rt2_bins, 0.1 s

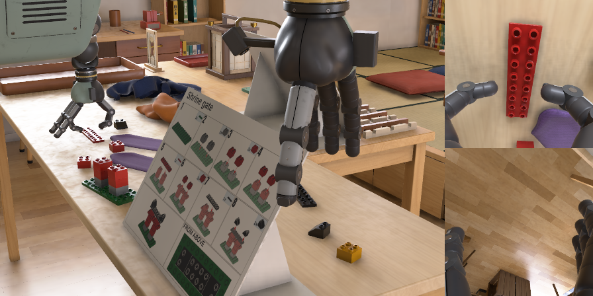R 202 -503 1115, 1 -1 -100, 82 58 0, 126, tips 0 -75 145, 23 74 147, 0 74 147, -23 74 147. L 368 714 797, 0 -1 -100, 100 -3 0, 45, tips 0 33 129, 23 -102 129, 0 -30 130, -23 -101 131. Base. Camera -175 -981 1336, 47 82 -32, 87 -50 -1

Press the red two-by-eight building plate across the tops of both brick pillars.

0 128 128 128 128 128 128 0 128 128 128 128 128 128 128 128 128 128 128 128 128 127 124 128 128 128 171 128 128 128 128 128 128 128 128 128 128 129 128 128 128 128
